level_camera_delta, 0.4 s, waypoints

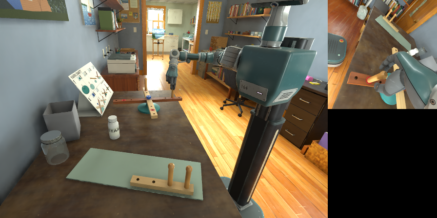R 78 378 1079, -2 100 -2, -11 -3 -99, 39, tips 15 20 125, 21 74 125, 4 74 125, -10 43 56, -22 42 51. Base. Camera 1318, 1 46 89, 100 -3 0

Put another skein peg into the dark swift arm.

R496453490t500500500i500500500m500500500r500500500l500500500 B500500500
